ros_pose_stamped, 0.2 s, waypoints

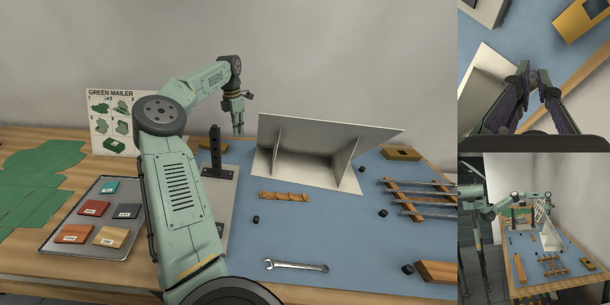R 854 -13 149, -5 -15 -99, 89 45 -11, 11. Base. Camera 240 3 558, 75 3 -66, 3 -100 0
pose: {position: {x: 0.8542, y: -0.0126, z: 0.1493}, orientation: {x: 0.519, y: 0.851, z: -0.078, w: 0.018}}
gripper: {position: 0.0106}
base: {forward: 0.0000, left: 0.0000, turn_left: 0.000}

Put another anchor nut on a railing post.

pose: {position: {x: 0.8354, y: -0.0182, z: 0.1433}, orientation: {x: 0.452, y: 0.887, z: -0.093, w: -0.002}}
gripper: {position: 0.0001}
base: {forward: 0.0000, left: 0.0001, turn_left: 0.000}
